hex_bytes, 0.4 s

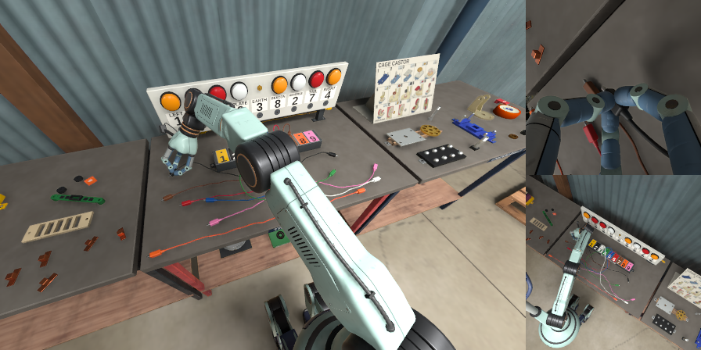R -318 498 446, -49 79 -38, 60 62 50, 5, tips 0 -7 143, 11 4 144, -13 3 145. Base. Head -18 50. Camera 567, 0 76 65, 100 0 0

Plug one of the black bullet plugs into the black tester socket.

7D49B459B27B7AD7E4E5B8007FA8117F280580080D8117F6800800800800800
